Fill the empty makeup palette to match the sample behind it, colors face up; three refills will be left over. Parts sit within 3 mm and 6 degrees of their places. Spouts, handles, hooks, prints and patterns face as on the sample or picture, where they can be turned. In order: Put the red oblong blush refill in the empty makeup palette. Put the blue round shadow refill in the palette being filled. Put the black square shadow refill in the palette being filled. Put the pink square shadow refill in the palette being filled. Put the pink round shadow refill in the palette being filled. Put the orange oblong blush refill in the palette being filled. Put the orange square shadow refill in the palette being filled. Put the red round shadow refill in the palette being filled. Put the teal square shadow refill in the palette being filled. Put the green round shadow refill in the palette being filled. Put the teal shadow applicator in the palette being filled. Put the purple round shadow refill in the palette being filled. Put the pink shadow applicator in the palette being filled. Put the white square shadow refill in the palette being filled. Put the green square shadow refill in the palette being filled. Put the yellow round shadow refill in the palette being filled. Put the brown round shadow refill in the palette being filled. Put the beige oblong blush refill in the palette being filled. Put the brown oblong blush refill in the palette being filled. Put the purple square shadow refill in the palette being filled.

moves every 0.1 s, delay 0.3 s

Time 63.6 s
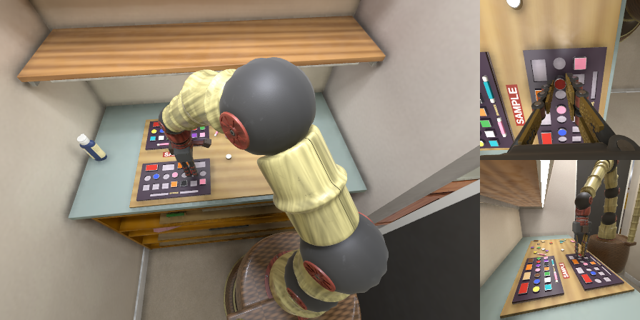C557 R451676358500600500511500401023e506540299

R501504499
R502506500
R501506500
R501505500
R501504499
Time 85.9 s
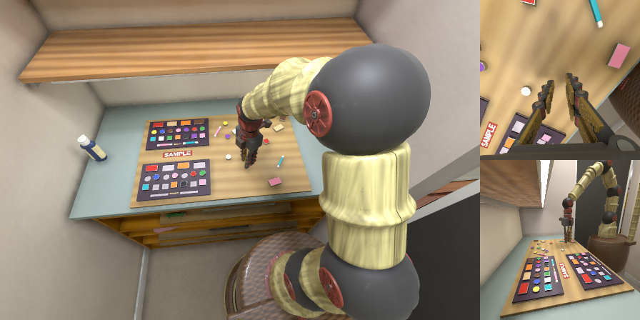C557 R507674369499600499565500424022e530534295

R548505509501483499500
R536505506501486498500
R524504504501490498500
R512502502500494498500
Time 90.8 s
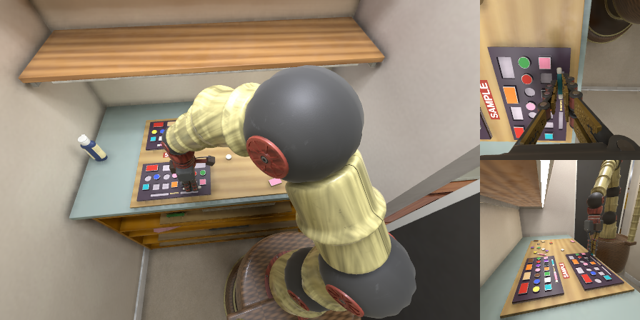C557 R453676341495600500516501401009e513535288

hold
hold
R501503499500500500497
R502507500500501500497
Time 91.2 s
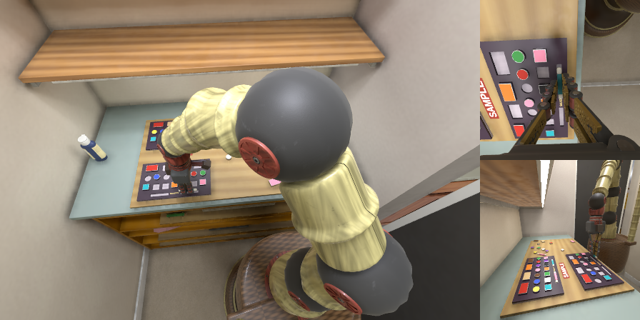C557 R449677339493600499510500401009e511536289

R502508500500501500497
R502505500500500500500
R502503499
R502502499500500499497
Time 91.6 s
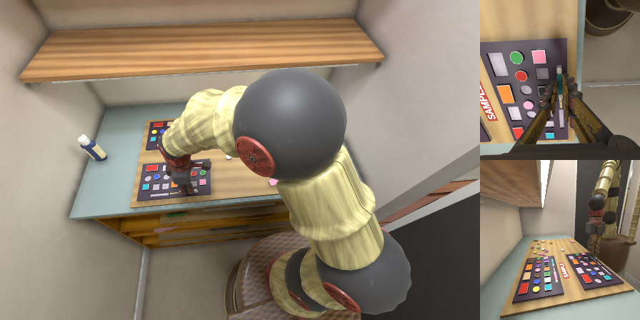C557 R449679339493600499510500400009e510536290

R501502499500500496497
R500502499501500494497
R500502499501500495500
hold
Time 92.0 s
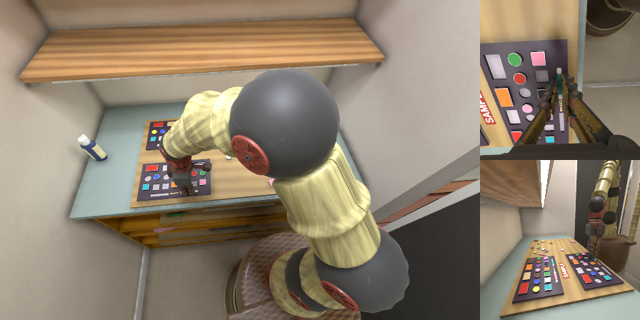C557 R449681339494600499510500400009e509537291

R501500499500500501497
R502500499500500501497
R502500499500500501497
R502500499500500501505
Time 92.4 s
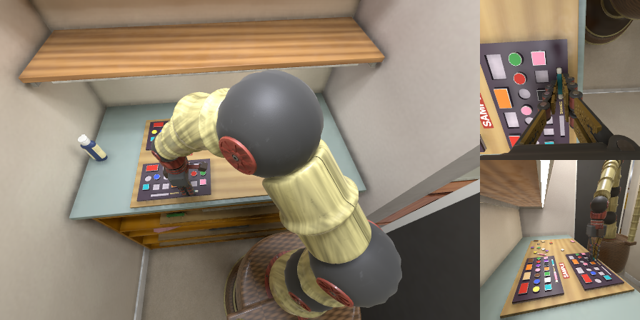C557 R449682339501600500510500400009e506538292

hold
hold
hold
hold
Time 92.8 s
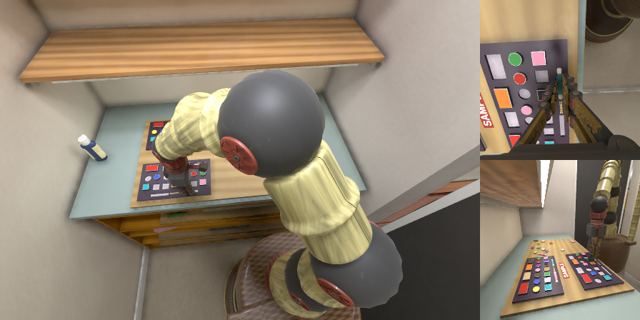C557 R449681339500600500510500400009e506538291

R501499499
R501496499
R501490499
R502484502500499500500
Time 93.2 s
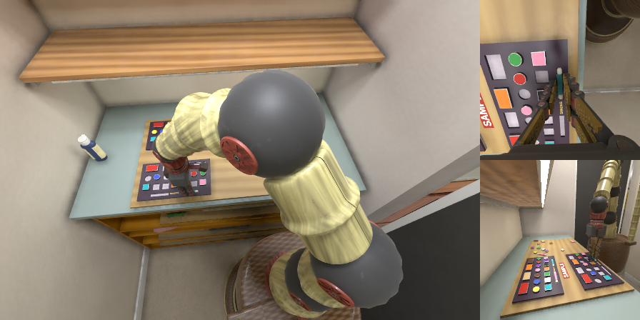C557 R449682339500600500510500400014e506538291

R505481507501496499500
R510483516501493499524
R515488527502489498500
R520494538503487497500
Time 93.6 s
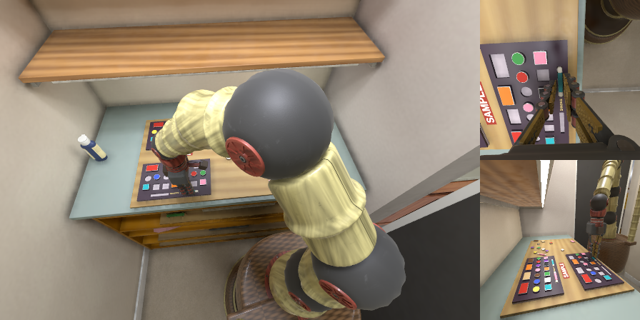C557 R450678340500600500511500401014e508537290

R523497545504485496500
R526499548504484496500
R527498549504484496500
R527498549504484496500
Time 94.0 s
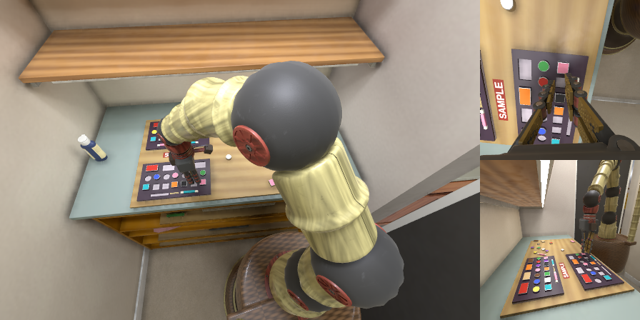C557 R455674352503600503526503403024e510536292

R526498549504484495500
R526499549504484495500
R526499549504484495500
R527499549504484495500
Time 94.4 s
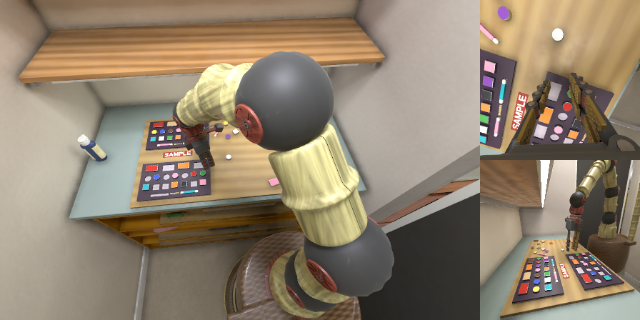C557 R465674371506599508547504412038e511539300

R527500549503484494500
R525502546504485494500
R521504541506486495500
R517504531506488496500
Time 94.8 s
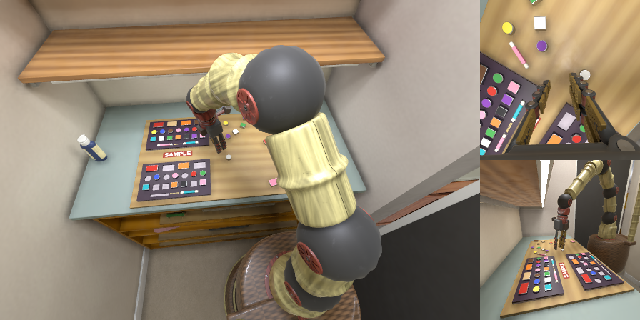C557 R475675391510598514565504425038e511542308

R512503520504491497500
R507502511502495498500
hold
hold
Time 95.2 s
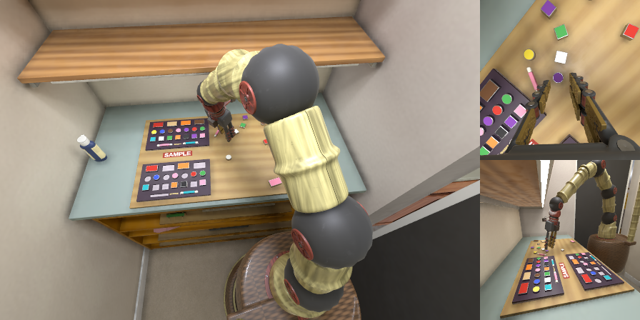C557 R483677405513597521578503438038e512546316

hold
hold
R502502501
R502505502
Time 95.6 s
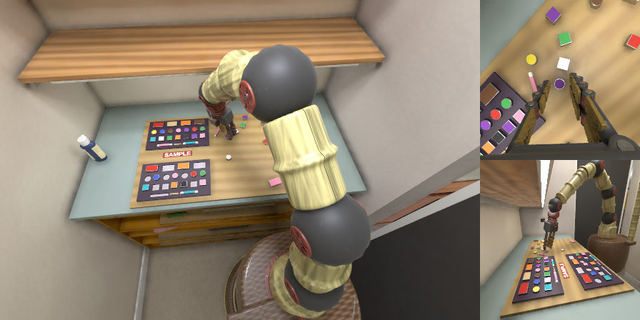C557 R484677408514596522580502440038e512547317

R502508502499500500500
R501508501497500499484
R501506500
R500503500
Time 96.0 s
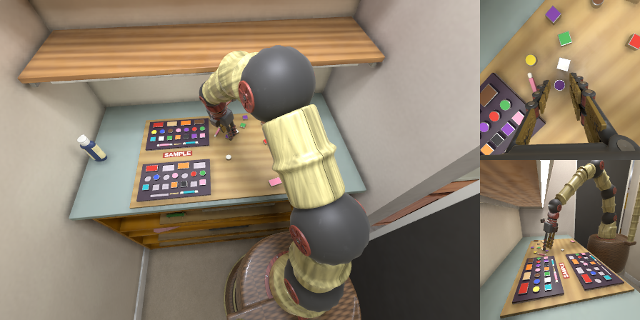C557 R484679408514596522580502440038e512547318

R501500499
hold
hold
R501498500500500501492
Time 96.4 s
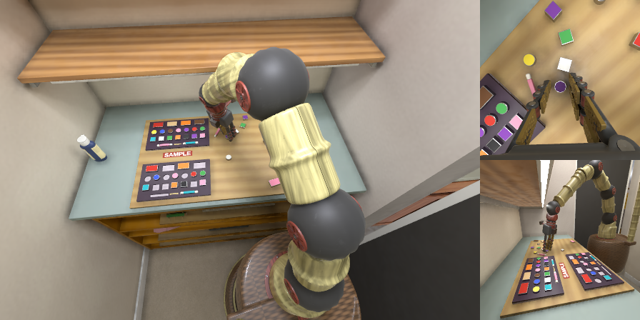C557 R484682408515597520580500440033e511549321

hold
hold
R502499499500500500504
R501497499
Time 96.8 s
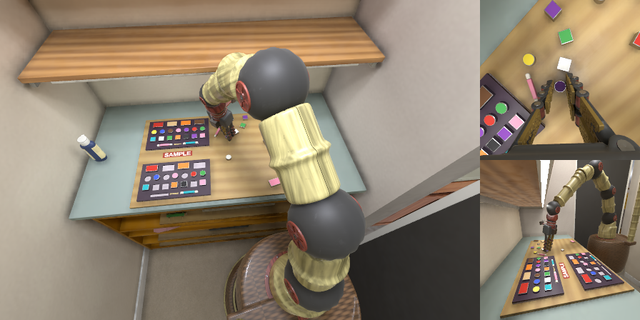C557 R484682409514597520580500440024e511549321

R501492498502500500500
R500485498504500500500
R498481494504502501500
R493480489502506501500
R486487480497511502500
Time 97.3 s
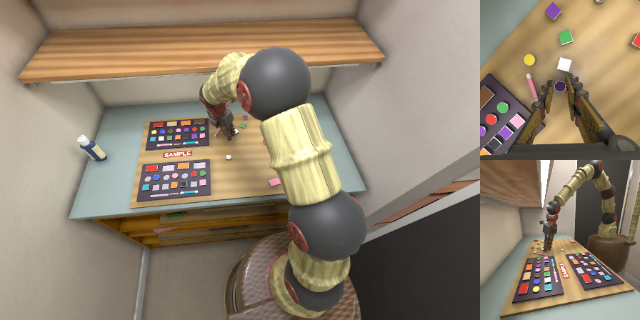C557 R484681408515597520580501440024e511549320

R478493473494514502500
R471498465494516502500
R467499459497518502500
R466499455498519503500
